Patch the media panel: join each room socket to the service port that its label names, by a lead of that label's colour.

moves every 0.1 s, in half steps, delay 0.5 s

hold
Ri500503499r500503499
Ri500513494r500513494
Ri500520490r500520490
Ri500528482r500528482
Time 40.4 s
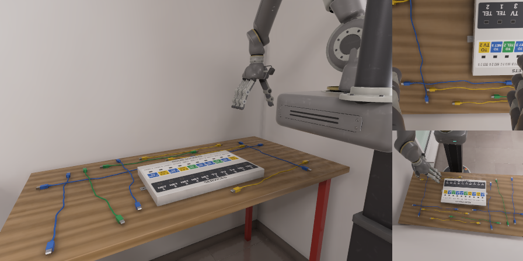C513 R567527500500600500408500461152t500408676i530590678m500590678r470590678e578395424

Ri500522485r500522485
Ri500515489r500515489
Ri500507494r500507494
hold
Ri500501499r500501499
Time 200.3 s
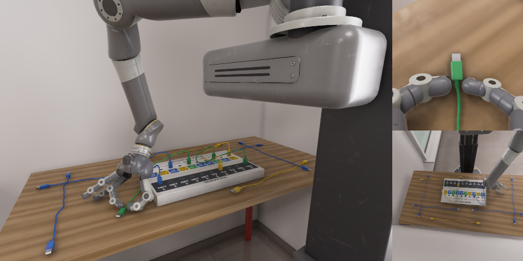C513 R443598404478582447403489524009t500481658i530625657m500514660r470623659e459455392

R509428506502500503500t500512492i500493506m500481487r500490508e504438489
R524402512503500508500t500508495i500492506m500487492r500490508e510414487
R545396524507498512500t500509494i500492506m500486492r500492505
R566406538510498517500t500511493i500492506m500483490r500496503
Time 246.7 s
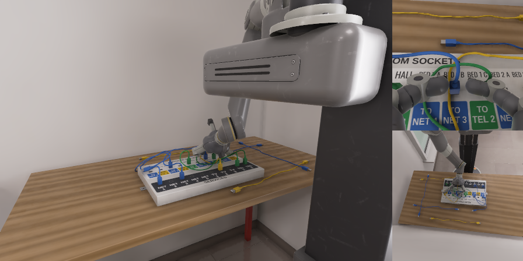C513 R511581488469557576592497539020t500477658i530625657m500520660r470621660e558449459

R498500501t500503500
Rt500504500
Rt500501499i500499501m500497499r500499501
R500506500t500505496i500496504m500491495r500495505
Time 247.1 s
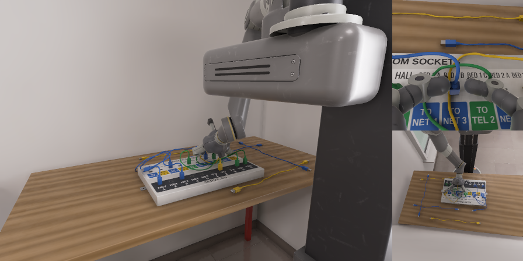C513 R511581488470557576592496539013t500481658i530625657m500516660r470624657e558449459

R502512499t500508494i500493506m500485492r500493506
R501518502t500508495i500491507m500487493r500493506
R502522503t500508496i500489508m500489495r500490507
R502524503i500492506r500493505
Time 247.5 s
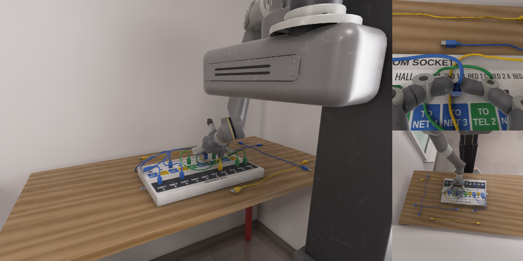C513 R511581488469557576592496539007t500483658i530625657m500513660r470625657e558449459

R502528503r500495504
Rt500507496i500500499m500490496
Rt500508496i500501499r500501499
hold
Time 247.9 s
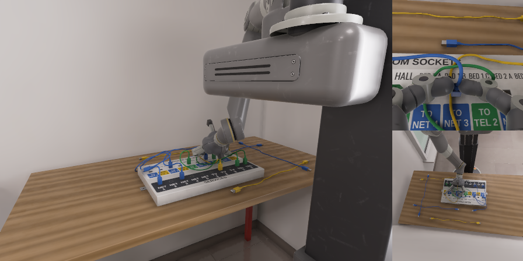C513 R511582489469556577592496540005t500483658i530613667m500511658r470614666e558451459

Ri500503498r500499501
Ri500506496r500498501
R502512499t500504497i500510493m500495498r500502498
R500502497t500498499i500516488m500504501r500506496
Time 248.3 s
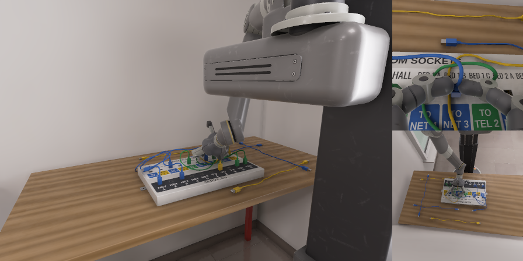C513 R511583489470557577592495540005t500483658i530605672m500511657r470608670e558452460

R500500497t500494501i500514490m500510503r500514489
R500498497t500493501i500512491m500511503
R502484496498500501500t500494501i500508493m500511503r500510491e496478498
R501464492497498500500t500497500i500510491m500507501e501454494
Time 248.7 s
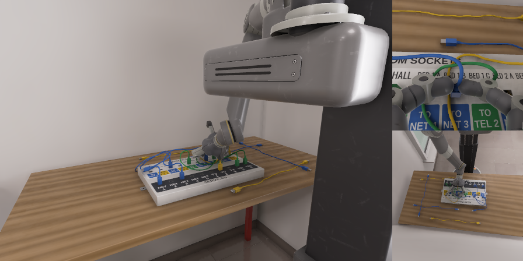C513 R511583489470557576592495540005t500483658i530607671m500511658r470608670e558452459

R489436481493488490500m500502500r500508493e514418485
R473418473489476481500i500506495m500499500e517388473
R449430468487464475500i500503497r500503497e478380467
R425452466487454475500i500500499m500498500r500505496e434392464
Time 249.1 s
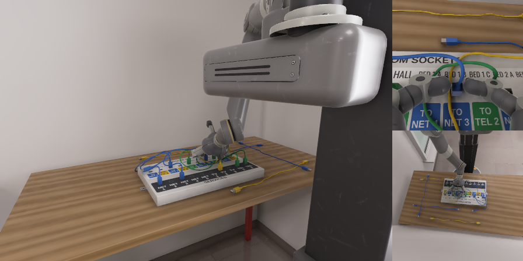C513 R511581488470558576592496540022t500477658i530619662m500522660r470618663e557449459

R405472463486446478500
R398484456486442481500
R394490451488438484500i500501500
R392496448490438487500
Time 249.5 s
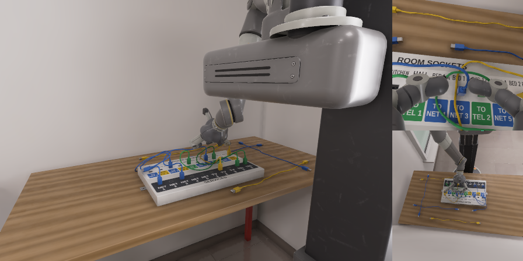C513 R505567482466567566583489554023t500476658i530625657m500523660r470621660e557428454

R394506447492440493500
R402512448493442498500
R422518455494448499500
R445524466496458498500
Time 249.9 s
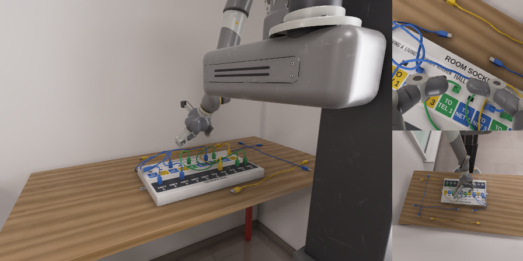C513 R480563471452579539545485588022t500476658i530626656m500521660r470623658e542414448

R467524479499474498500
R484522489499486498500
R494512495
R500504500498498501500
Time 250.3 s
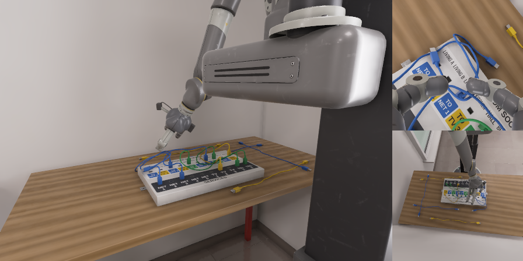C513 R461566460444581514506488599022t500476658i530624657m500521660r470623658e538417449

hold
hold
R497486500506496501500
R496474501513490500500
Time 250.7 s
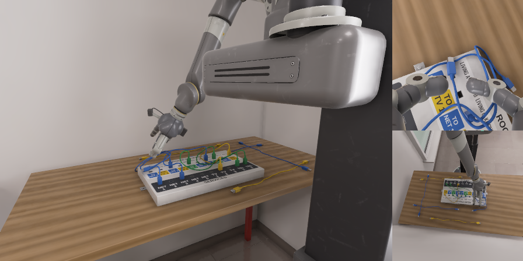C513 R458570458444582508496488599022t500476658i530624657m500521660r470623658e537423451

R494470502524476499500
R491470502534464499500
R490476503542458499500e443464467
R492482503544456499500e435472466
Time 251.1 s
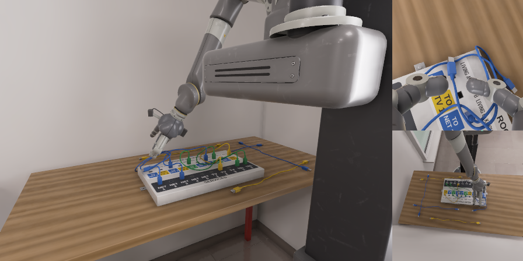C513 R457569458443582508495487599022t500476658i530624657m500521660r470623658e538422451

R492486503545454497500e440480470
R495488504545454497500
R497494502544456495500
R500496503544456495500
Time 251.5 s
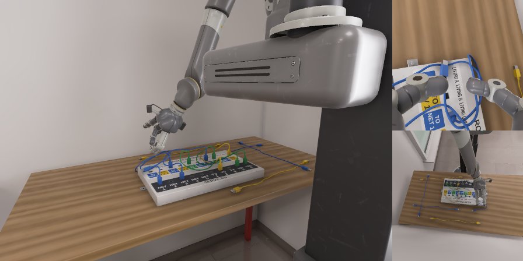C513 R456562458440579513471464589022t500476658i530624657m500521660r470623658e530414445

R498496501544454495500
R501496502542452493500
R504498502541452495500
R505500504541452495500
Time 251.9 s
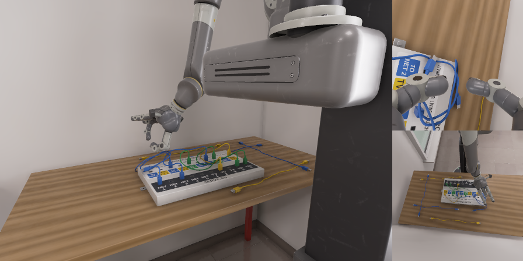C513 R454560459436575518441438552022t500476658i530624657m500521660r470623658e518411440

R507502502540452493500
R507502500540452493500
R510502500538452494500
R510504500537450493500e474510489
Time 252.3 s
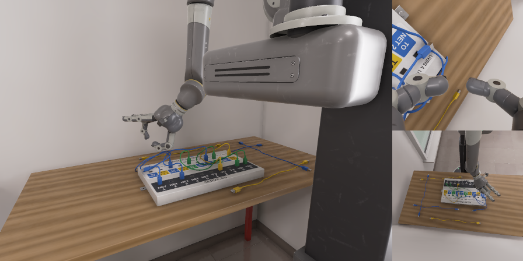C513 R455559459433572518429431511022t500476658i530624657m500521660r470623658e511411436

R513504500537448493500e473510487
R512506499535448494500e474510489
R513506500532448493500
R514508499531446492500
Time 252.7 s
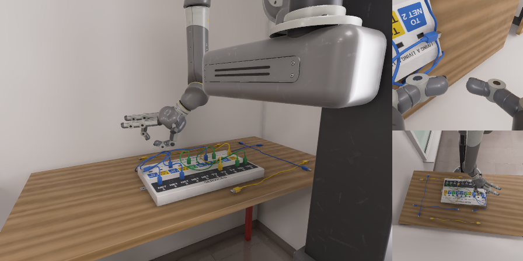C513 R457559460430570513432440458022t500476658i530624657m500521660r470623658e506413434

R514510499528444491500
R513512498526444491500
R514516499524444492500
R514520499523442491500
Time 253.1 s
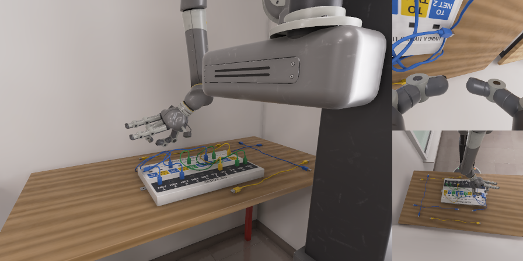C513 R459560459430571505451457424022t500476658i530624657m500521660r470623658e501415432

R513522500517448490500
R506522501513456490500
R504524499508468494500e475528493
R502520499505480496500
